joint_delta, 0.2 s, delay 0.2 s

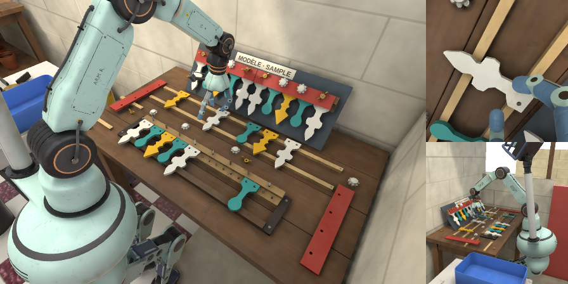R joints 8 28 93 1 55 -8, 480 -68 72, -10 1 -99, 99 -1 -10, 85, tips 0 -95 140, 25 14 147, -25 14 147. Torso joints 184. Base. Camera -143 -540 676, 55 43 -71, 60 -80 -2

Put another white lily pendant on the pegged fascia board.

R499510502497483503500i501500500m499500500 B500500500
